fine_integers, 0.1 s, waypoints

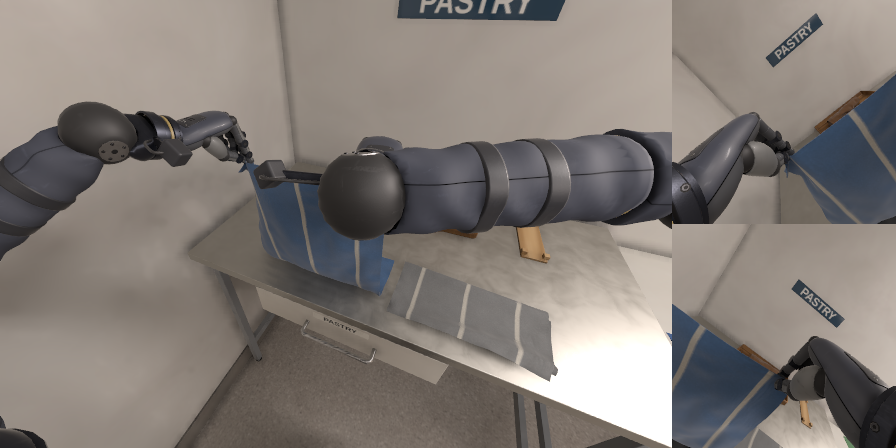R 508 33 1221, 53 -4 -84, 84 -7 53, 0, tips 14 40 125, 17 52 126, 6 45 62, -10 43 56, -22 41 51. L 563 287 1219, 50 -18 -85, -79 29 -53, 0, tips 12 -48 122, 22 -49 125, 3 -49 125, -13 -47 121, -27 -49 109. Base. Head 11 40. Camera 133 17 1450, 75 15 -64, 20 -98 0
50772,3346,122059,19683,18206,5334,0,1369,3966,12528,1692,5161,12571,649,4515,6240,-1009,4256,5605,-2177,4140,5085,56283,28697,121917,-15718,22515,-6509,0,1232,-4788,12196,2162,-4928,12530,283,-4881,12490,-1275,-4671,12150,-2732,-4882,10936,0,0,0,1997,6988

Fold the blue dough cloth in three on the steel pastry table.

52562,2858,120992,19695,18210,5339,0,1852,7345,10873,2280,1927,10860,652,4436,6304,-965,4138,5712,-2105,4056,5155,58073,28356,120883,-15623,22437,-6633,0,1824,-7067,10987,1912,-3285,11753,431,-4169,12097,-1273,-4753,12146,-2716,-4912,10921,65,0,0,1981,6996
